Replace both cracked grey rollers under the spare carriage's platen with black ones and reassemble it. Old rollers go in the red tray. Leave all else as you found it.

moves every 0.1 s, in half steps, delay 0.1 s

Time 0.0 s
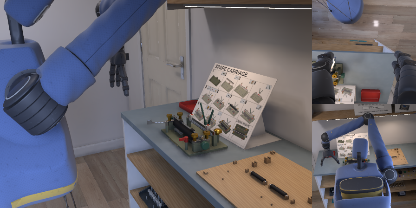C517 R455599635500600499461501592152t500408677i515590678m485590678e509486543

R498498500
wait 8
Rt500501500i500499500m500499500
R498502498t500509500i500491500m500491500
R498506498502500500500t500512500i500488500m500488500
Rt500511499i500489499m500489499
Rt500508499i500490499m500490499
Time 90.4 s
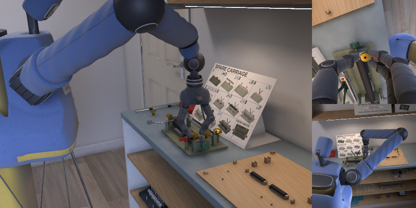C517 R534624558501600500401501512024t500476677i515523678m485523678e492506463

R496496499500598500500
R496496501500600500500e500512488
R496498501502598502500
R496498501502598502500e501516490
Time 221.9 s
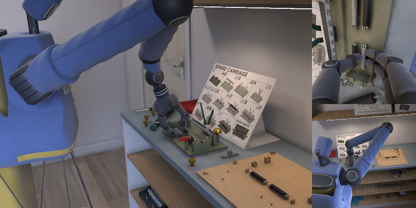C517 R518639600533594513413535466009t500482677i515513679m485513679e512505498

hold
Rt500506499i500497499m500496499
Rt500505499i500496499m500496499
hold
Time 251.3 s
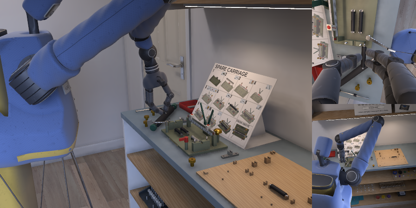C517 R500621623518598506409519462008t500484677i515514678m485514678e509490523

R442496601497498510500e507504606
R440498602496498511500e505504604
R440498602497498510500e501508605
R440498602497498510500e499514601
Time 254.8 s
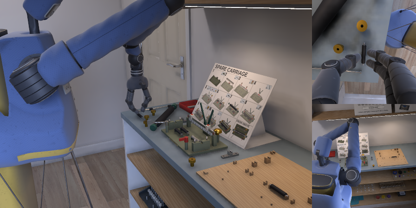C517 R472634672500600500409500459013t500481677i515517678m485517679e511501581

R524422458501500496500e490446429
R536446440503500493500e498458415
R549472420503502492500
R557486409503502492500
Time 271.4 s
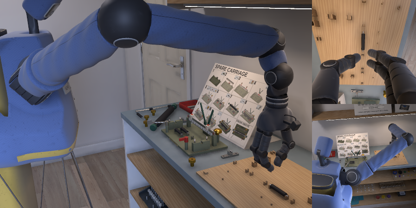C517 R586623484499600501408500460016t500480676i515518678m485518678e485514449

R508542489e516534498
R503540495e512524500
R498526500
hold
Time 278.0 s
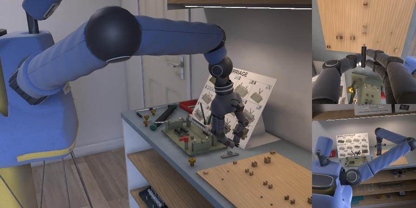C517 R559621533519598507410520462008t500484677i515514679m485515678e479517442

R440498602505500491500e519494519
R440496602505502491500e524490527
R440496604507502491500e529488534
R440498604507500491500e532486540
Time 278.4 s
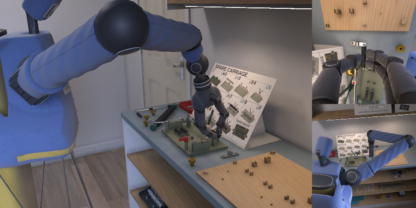C517 R549621551525596509411526464008t500484677i515514679m485515678e483515447

R442498599505500491500e535482547
R445500595505502491500e538482553
R455504577505502493500e533488544
R468514555505500493500e525498533
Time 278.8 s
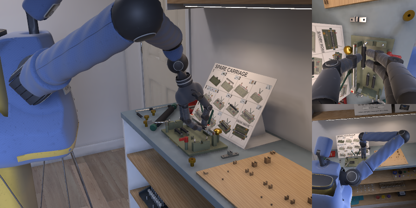C517 R537622573532594512412534466008t500484677i515514679m485515678e492508461

R479534533
R487550520
R494554511
R497546505
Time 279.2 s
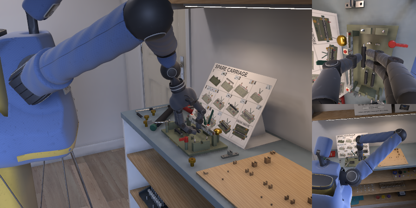C517 R534631578534593513413536466008t500484677i515514679m485515678e498512466

R496526501
R496508501
hold
hold
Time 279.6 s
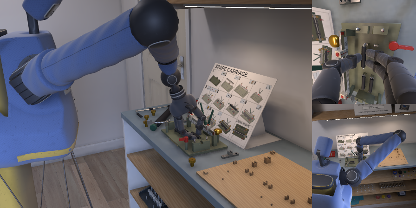C517 R534635578534593513413536466008t500484677i515514679m485515678e500515466

R498500502
R498504500
R498508500
R496508501
R496508503
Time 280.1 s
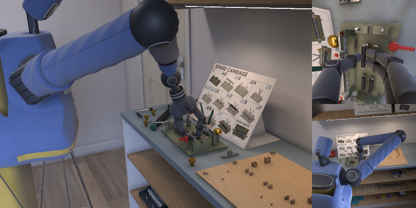C517 R534636578534593513413536466008t500484677i515514679m485515678e500516466

R496508503e502506500
R498510502
R498508502
R498506500
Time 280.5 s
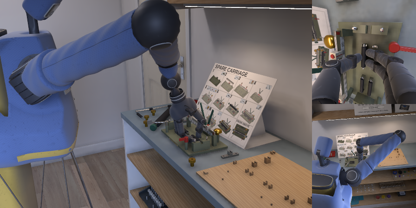C517 R534639578533593513413536466008t500484677i515514679m485514678e501517467

hold
hold
R498498502
hold
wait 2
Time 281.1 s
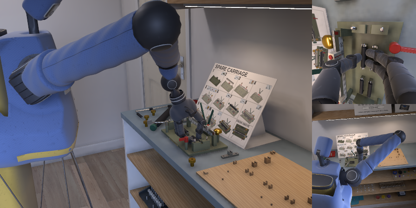C517 R534639578534593513413536466008t500483677i515514678m485514678e501517467

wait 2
R498498500t500503499i500498500m500499500
Rt500501500i500499500m500499500
Rt500499500i500501500m500501500
Rt500498500i500502500m500502500
hold
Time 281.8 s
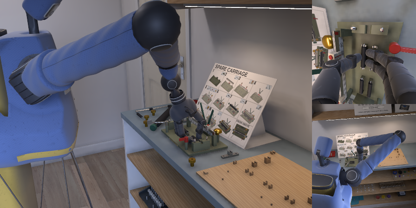C517 R534639578534593513413536466010t500482677i515514679m485515678e501517467

hold
Ri500502500
hold
Ri500502500m500502500
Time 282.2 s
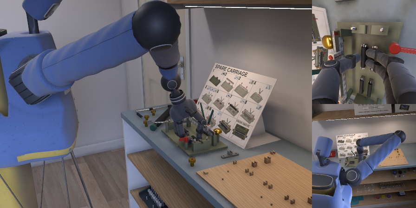C517 R534639578534593513413536466011t500481677i515515678m485515678e501517467

Ri500502501
Ri500502501
hold
Ri500503501
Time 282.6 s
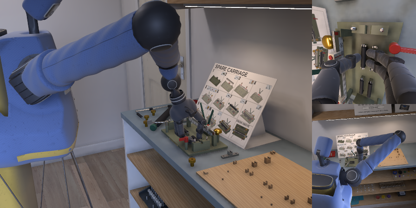C517 R534639578534593513413536466012t500481677i515515678m485516678e501517467

R496496503
R494482501
R492464499
R494444499t500501500i500501500
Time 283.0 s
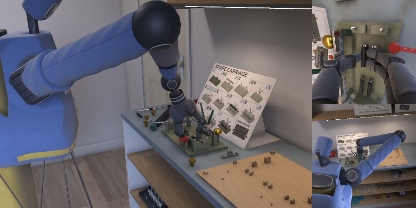C517 R534637577534593513413536466013t500481677i515517679m485517678e500515466

R494434503t500499499i500502499m500502500
R492434511t500499500i500501499e480462501
R485444522498500502500
R472462544497500505500
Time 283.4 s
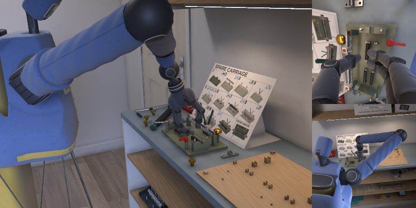C517 R533625578534593513413536466015t500481676i515518678m485518678e496507467

R459480565497498507500
R447492582495498509500e537468588
R442496589496498511500e537466602
R437496596496498511500e536468608
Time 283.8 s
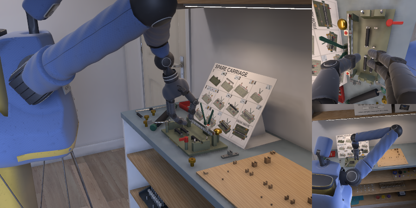C517 R526622589530595512412532465016t500480677i515518678m485519678e501502479

R437498596497498510500e532476609
R437498596497498510500
R439498596497500510500
R439498596497498510500e522488608
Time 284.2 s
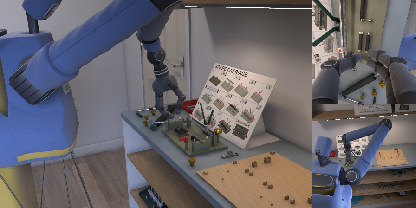C517 R513622609523597509410525463016t500480677i515518678m485519678e508495504

R439498594496498511500
R437496596496498511500
R437498596497498510500
R437498596497498510500e505500600
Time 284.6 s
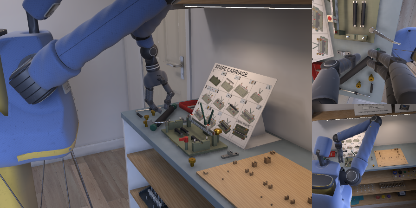C517 R498622631515599505409516461016t500480677i515518678m485519678e512492534

R439498594497498510500e501500601
R439496596497498510500e499504601
R439496594497498508500e498510597
R439500594497498508500e494514598
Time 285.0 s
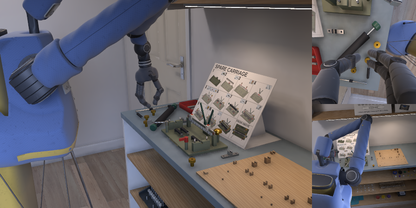C517 R487621648509600503409509460016t500480677i515518678m485519678e511491551

R441502592497498510500e493516594
R450508576497500510500
R462520558497500508500
R474536540
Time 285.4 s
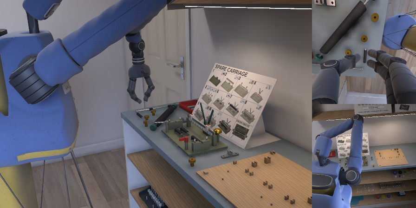C517 R475623668501600500409501460016t500480677i515518678m485519678e510495575

R482548529
R488552516
R493548507
R496530501
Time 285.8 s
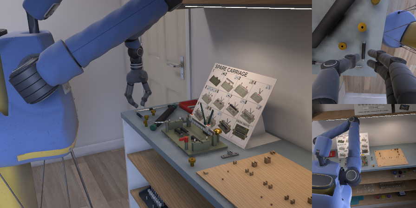C517 R472632673500600499409500459016t500480677i515518678m485519678e511500581

hold
hold
hold
hold
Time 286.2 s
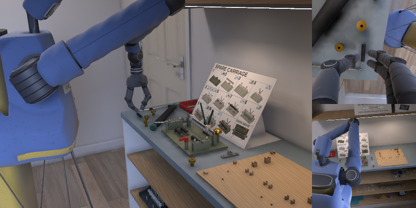C517 R471636673500600500409500459016t500480677i515518678m485519678e512503582

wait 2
R500500502
hold
R498500500
hold
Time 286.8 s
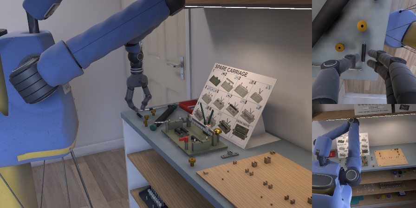C517 R472636673500600500409500459016t500480677i515518678m485519678e512503582

hold
R498512502e501506504
R498526502
R498532502
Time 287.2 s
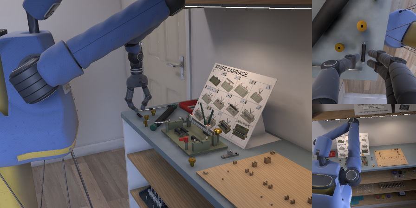C517 R472637673500600500409500459016t500480677i515518678m485519678e512504583

R498528500500498500500
R498516500
hold
hold
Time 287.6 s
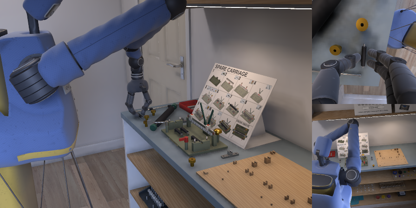C517 R472643673500600500409500458016t500480677i515518678m485519678e513507584

hold
hold
R498500502
R498504502
R498508502
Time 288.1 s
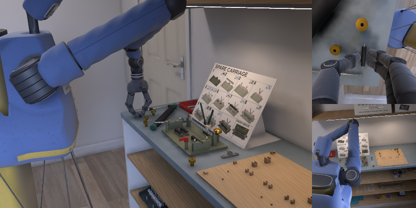C517 R472643673500600500409500458016t500480677i515518678m485519678e513508585

R498510500
R496508501
R496498501
hold
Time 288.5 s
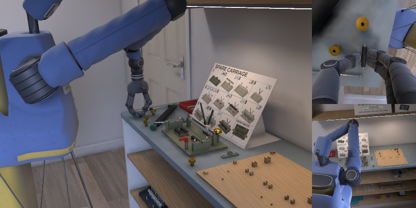C517 R472644673500600500409501458016t500480677i515518678m485519678e513508585

hold
hold
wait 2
Rt500505500i500496500m500495500
hold
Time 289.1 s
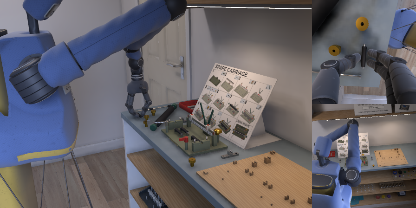C517 R472644673500600500409500458016t500480677i515518678m485519678e513508585

Rt500506500i500496500
Rt500506500i500495500m500495500
Rt500500499m500495500
Rt500503498i500499499m500499499
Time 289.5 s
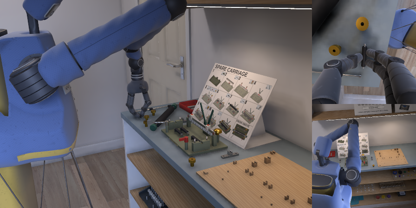C517 R472643673500600500409500458007t500485678i515514679m485514679e513508585

Rt500505497i500498498m500498498
Ri500499499
Ri500498499
R498498500m500497499
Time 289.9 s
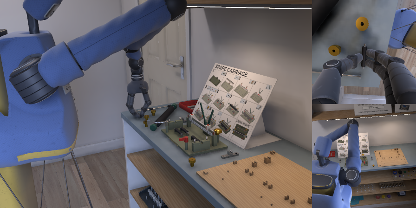C517 R472644673500600500409500458006t500485676i515514678m485514678e514508585

Rt500504499i500497499
hold
hold
R498492500
